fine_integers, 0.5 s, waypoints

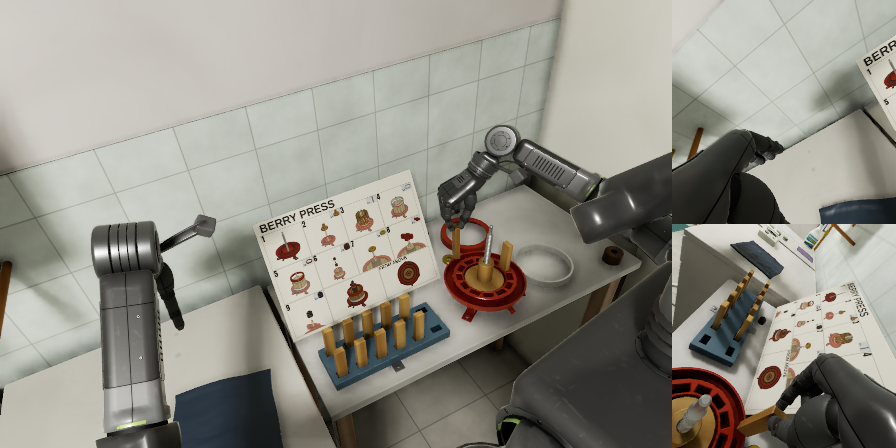R 531 -252 171, 0 0 -100, 33 95 0, 1, tips 16 35 124, 16 57 126, 6 45 62, -10 43 56, -22 42 51. L 551 391 338, 0 0 -100, -100 0 0, 96, tips 15 12 123, 21 -106 124, 4 -106 125, -13 -107 122, -28 -104 102. Base. Camera -66 387 883, 69 -37 -62, -54 -83 -10
53147,-25216,17149,-5192,-30983,-36,70,1638,3510,12446,1589,5662,12581,617,4497,6233,-1007,4325,5562,-2232,4218,5075,55116,39087,33791,22209,-22186,-25,9600,1505,1196,12310,2111,-10563,12424,400,-10617,12531,-1256,-10692,12153,-2815,-10435,10223,0,0,0

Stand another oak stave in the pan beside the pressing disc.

49590,-28869,17149,893,-31396,64,94,1738,5010,11946,1894,4154,11970,612,4523,6317,-1018,4341,5552,-2196,4226,5080,55109,39158,33775,22214,-22191,-19,9600,1502,1195,12310,2112,-10563,12425,400,-10616,12531,-1257,-10692,12153,-2817,-10434,10224,-8,-4,-2
